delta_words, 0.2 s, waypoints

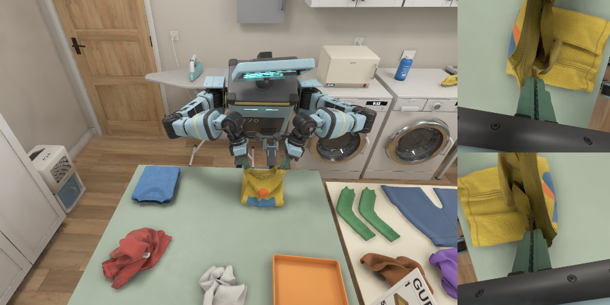R 69 721 804, 29 94 -19, -7 -18 -98, 2. L 215 722 800, -31 94 -15, 6 18 98, 2. Base. Camera 869, -1 62 78, 100 1 0

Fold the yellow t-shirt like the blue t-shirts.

R right 2 down 14 away 22 tipnear 4 tipleft 1 close 2 L right 1 down 15 away 21 tipnear 4 tipright 1 close 2 B500500500
